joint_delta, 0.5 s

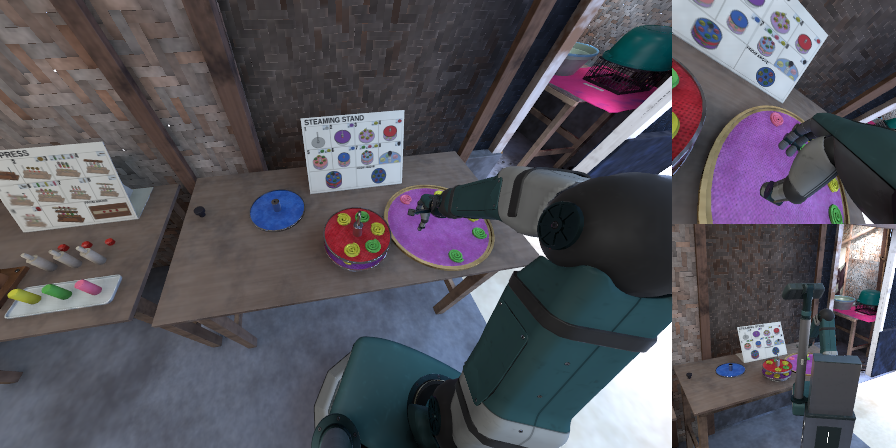R joints -13 19 120 4 0, 561 136 107, 0 0 -100, 97 23 0, 53, tips 15 12 124, 21 81 126, 4 80 125. Torso joints 565. Base. Head 24 53. Camera 8 203 709, 55 25 -80, 41 -91 0

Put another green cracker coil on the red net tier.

R634492562448495500t500500500i500500500m500500500 B500500500
